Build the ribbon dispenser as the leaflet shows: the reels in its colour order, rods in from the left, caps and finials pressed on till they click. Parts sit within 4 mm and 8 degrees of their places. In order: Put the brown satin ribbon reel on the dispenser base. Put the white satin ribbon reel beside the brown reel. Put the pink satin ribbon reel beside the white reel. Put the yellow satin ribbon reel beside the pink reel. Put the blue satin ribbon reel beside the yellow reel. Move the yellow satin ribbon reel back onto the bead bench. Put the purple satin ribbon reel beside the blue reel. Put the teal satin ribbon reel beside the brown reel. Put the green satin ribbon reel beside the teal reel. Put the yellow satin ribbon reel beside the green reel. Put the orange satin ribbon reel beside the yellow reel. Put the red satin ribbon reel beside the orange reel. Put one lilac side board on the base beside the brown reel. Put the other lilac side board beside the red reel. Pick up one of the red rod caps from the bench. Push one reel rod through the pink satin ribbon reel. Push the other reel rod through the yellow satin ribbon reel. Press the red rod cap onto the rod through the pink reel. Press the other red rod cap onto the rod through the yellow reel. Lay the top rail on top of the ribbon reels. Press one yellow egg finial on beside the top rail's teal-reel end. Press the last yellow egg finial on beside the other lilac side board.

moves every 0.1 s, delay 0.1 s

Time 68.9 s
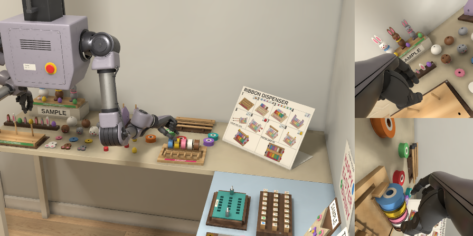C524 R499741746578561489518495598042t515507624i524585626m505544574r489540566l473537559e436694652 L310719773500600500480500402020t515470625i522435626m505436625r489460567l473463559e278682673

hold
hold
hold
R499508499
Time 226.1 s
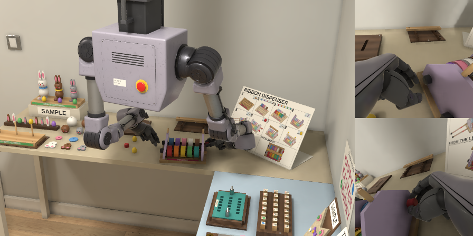C524 R537751742410543508512505599015t514541623i523571625m505572625r488543556l472540551e545688654 L473751745555581480489483402020t515471624i522435626m505436625r489460566l473462559e422698653

R495499501t500499500i500501500m500501500
R497499501
Ri500501500m500501500
R501499500t500500499i500501500m500501500 L499498500
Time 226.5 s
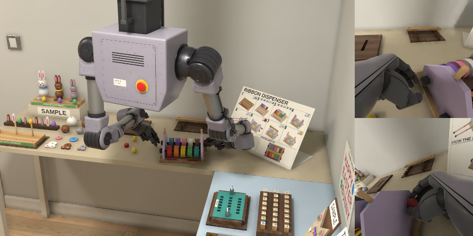C524 R536751743410543508511505599019t514539624i523572625m505573625r488543556l472540551e544688654 L474751745555581480489483402020t515471624i522435626m505436625r489460566l473462559e422698653

R507492500t500498500i500503500m500503500 L494492496
R512482499t500491500i501507500m500507500r500499503l500499503 L487487490498499500500
R508468499t501485500m500507500r500498506l500499504 L479488477496499501500
R498457499t501485500i500503500m500503500r500497507l500499504 L473492465495500501500
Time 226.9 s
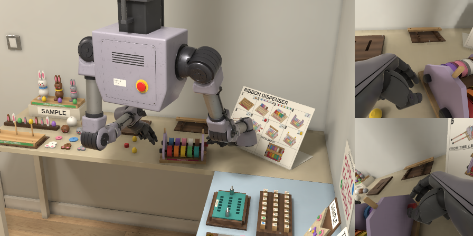C524 R539746743410543508511505599029t514534624i523577625m505578625r488542557l472539552e545689652 L470747742556580479490481402020t515471624i522435626m505436625r489460566l473462559e419698651

R491451500i500499500m500499500r500499506l500499505 L468495458494500501500
R491451501m500497500r500500504l500499504 L467496457493500500500
R493460501i500497500m500497500r500500503l500499504 L469496458493500500500
R495472501m500497500 L469496458493500500500
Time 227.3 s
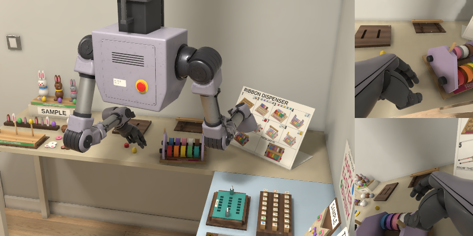C524 R537726743410544508511505599041t515522624i523577625m505578625r489540565l473538558e540693645 L457744725555579472491473404020t515471624i522435626m505436625r489460566l473462559e406693639

R497487500i500497500m500497500 L469497458494500501500
R499495500i500497500m500497500 L468497458494500501500
Ri500497500m500497500 L469497459493500500500
R500500501500500500500m500497500 L471498461493500500500
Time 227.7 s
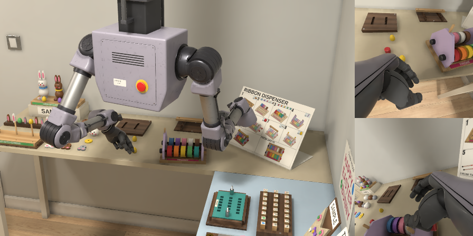C524 R536721743410543508511505599038t515521624i523574625m505575625r489540566l473538559e538694644 L444743707554577466492464407020t515471624i522435626m505436625r489460566l473462559e388682627

L476498468495500500500
R500500500 L484499478497500500500
L492500489498501500500
L498500496
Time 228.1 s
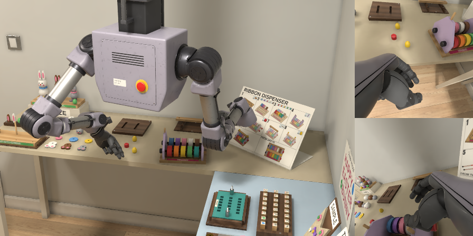C524 R536721743410543508511505599036t515521624i523572625m505572625r489540566l473538559e538694644 L435742695554575461492458409020t515471624i522435626m505436625r489460566l473462559e372668623

hold
hold
hold
B499505508
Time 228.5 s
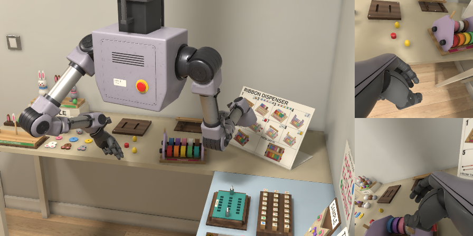C524 R536721743410543508511505599036t515521624i523572625m505572625r489540566l473538559e538694644 L435742695553574460491458410020t515471624i522435626m505436625r489460566l473462559e372668623

B498513521
B495523538
B493532552
B491539563
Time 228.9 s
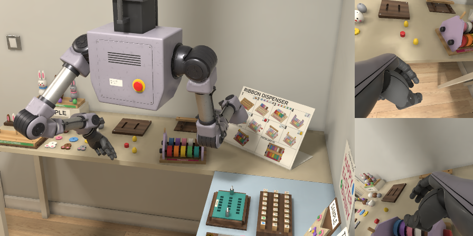C524 R521721749410543501503505600036t515521624i523572625m505572625r489540566l473538559e533694649 L425742694556574464498458409020t515471624i522435626m505436625r489460566l473462559e368668618

B490544570
L499500500 B489547576
B489546574
B489543570
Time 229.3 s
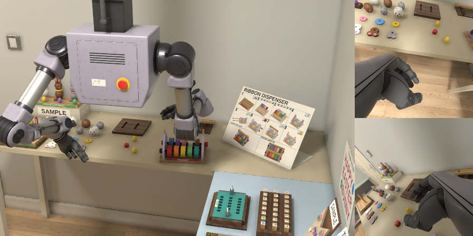C524 R477721761412543482483505598036t515521624i523572625m505572625r489540566l473538559e510694664 L394742686562575477516458411020t515471624i522435626m505436625r489460566l473462559e355668602

B490538563
B492532554
B495525541
B497516526
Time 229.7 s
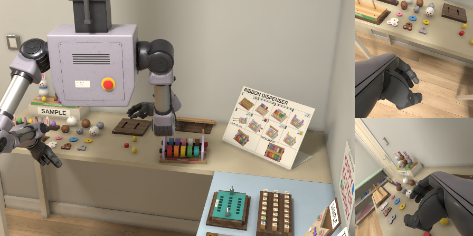C524 R439721762416543467466505594036t515521624i523572625m505572625r489540566l473538559e487694674 L370742675566574488532458415020t515471624i522435626m505436625r489460566l473462559e346668584

hold
hold
hold
hold
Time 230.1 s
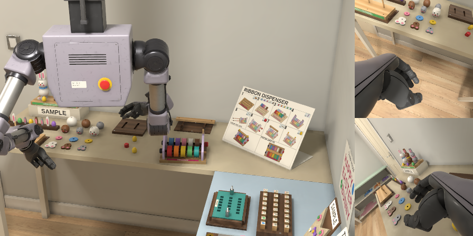C524 R433721762417543465463505593036t515521624i523572625m505572625r489540566l473538559e481694675 L367742672566574490534458416020t515471624i522435626m505436625r489460566l473462559e344668579

hold
hold
hold
R500502500504497499500
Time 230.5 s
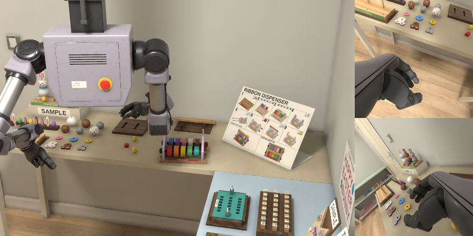C524 R433721762417543465463505593036t515521624i523572625m505572625r489540566l473538559e482694675 L367742673566574490534458416020t515471624i522435626m505436625r489460566l473462559e344668579

R500503499508494498500
R500505499511490497500
R500506499513488497500
R500506500514488497500
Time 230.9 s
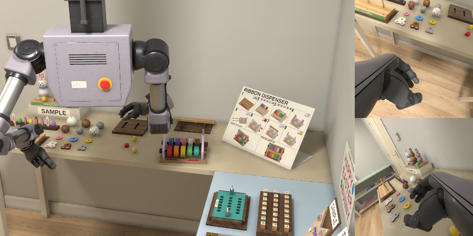C524 R433723761422550462454496589036t515521624i523572625m505572625r489540566l473538559e482693677 L367742672566575490534458416020t515471624i522435626m505436625r489460566l473462559e344668579

R500506499515487496500
R500507498515487496500
R500507498515487496500
R500507498515488496500
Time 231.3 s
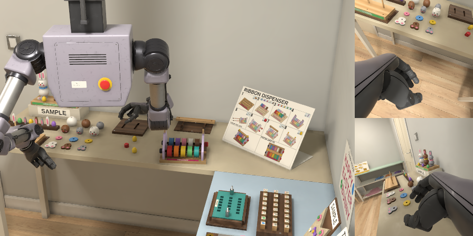C524 R434726761432562461438480576036t515521624i523572625m505572625r489540566l473538559e481691682 L366742673566575490534458416020t515471624i522435626m505436625r489460566l473462559e344668579

R500507498515488496500
R500507498515487496500
R500506498515487496500
R500506498514487497500
